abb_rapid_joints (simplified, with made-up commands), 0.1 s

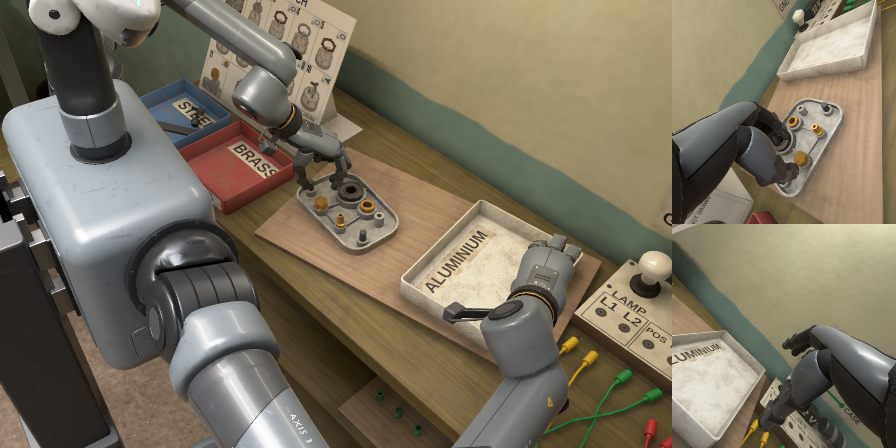R joints -16 85 -2 113 -57 10 128, 541 -289 195, 49 19 -85, 73 45 52, 96, tips 17 -13 122, 29 106 123, 6 107 125, -18 107 121. L joints 84 87 -98 130 -125 41 -123, 441 153 100, 0 2 -100, -92 38 1, 37, tips 16 -20 124, 26 -73 125, 6 -74 124, -13 -40 67. Torso joints 767. Camera -60 -655 969, 39 58 -72, 84 -54 2
T_ROB_R: MoveAbsJ [-16.4,85.2,-1.9,113.3,-56.7,10.3,128.3], v10, fine, tool0;
T_ROB_R: g_MoveTo 96.0;
T_ROB_R: Set_thumb [16.9,-12.8,121.9];
T_ROB_R: Set_index [29.1,106.0,123.5];
T_ROB_R: Set_middle [5.6,107.0,124.6];
T_ROB_R: Set_ring [-18.0,106.8,121.1];
T_ROB_L: MoveAbsJ [84.3,87.2,-98.1,130.4,-124.7,40.7,-123.3], v10, fine, tool0;
T_ROB_L: g_MoveTo 37.5;
T_ROB_L: Set_thumb [16.5,-19.8,123.6];
T_ROB_L: Set_index [25.9,-73.4,124.6];
T_ROB_L: Set_middle [5.6,-74.0,124.4];
T_ROB_L: Set_ring [-13.1,-40.2,67.1];
Set_torso [766.5];

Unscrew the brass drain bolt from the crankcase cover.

T_ROB_R: MoveAbsJ [-16.4,85.1,-1.8,113.3,-56.6,10.3,128.3], v10, fine, tool0;
T_ROB_R: Set_thumb [16.8,-12.7,121.9];
T_ROB_R: Set_index [29.1,105.9,123.5];
T_ROB_L: MoveAbsJ [82.0,85.0,-98.1,129.2,-128.6,39.5,-121.3], v150, fine, tool0;
T_ROB_L: g_MoveTo 37.3;
T_ROB_L: Set_thumb [16.2,-19.9,123.6];
T_ROB_L: Set_index [26.1,-73.3,124.7];
T_ROB_L: Set_middle [5.6,-74.2,124.4];
T_ROB_L: Set_ring [-13.1,-40.3,67.1];
